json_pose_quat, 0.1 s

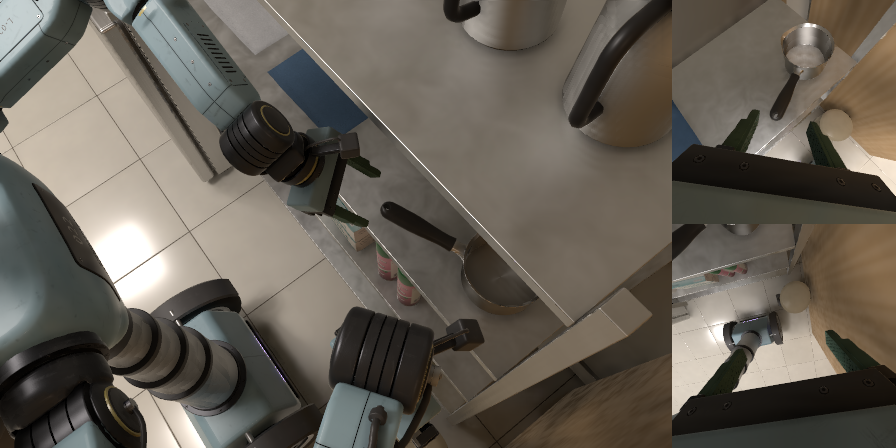R 304 -379 264, 0 0 -100, 0 -100 0, 110. L 456 -139 181, 47 -36 -80, -78 -60 -18, 66. Camera 267 -439 908, 16 37 -92, 80 -59 -10
{"right": {"position": [0.304, -0.379, 0.264], "rotation": [0.000, 1.000, 0.000, 0.000], "gripper": 0.110}, "left": {"position": [0.456, -0.139, 0.181], "rotation": [0.054, 0.841, -0.442, 0.308], "gripper": 0.066}}

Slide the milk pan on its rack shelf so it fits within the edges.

{"left": {"position": [0.478, -0.161, 0.155], "rotation": [0.067, 0.797, -0.494, 0.341]}}
